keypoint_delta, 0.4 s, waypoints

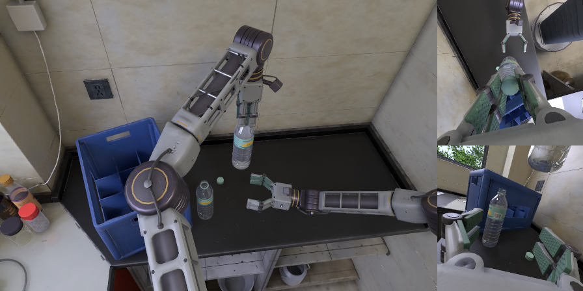R 131 937 610, -98 -1 18, 18 1 98, 100. L 88 592 641, 1 100 0, 9 0 -100, 27. Camera 1088, 1 75 67, 100 -1 0

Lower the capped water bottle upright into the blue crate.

R475505495500500500500500500 L430470490493500527507500473
